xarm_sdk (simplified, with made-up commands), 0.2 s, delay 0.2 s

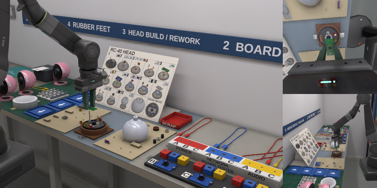R 396 -209 113, 0 1 -100, -99 17 0, 25. Base. Camera -630 -959 596, 84 43 -33, 45 -89 1
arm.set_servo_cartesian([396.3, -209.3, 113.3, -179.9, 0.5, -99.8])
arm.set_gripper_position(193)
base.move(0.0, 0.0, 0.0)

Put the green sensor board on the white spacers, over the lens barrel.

arm.set_servo_cartesian([400.0, -226.3, 101.1, -180.1, 0.1, -101.3])
arm.set_gripper_position(151)
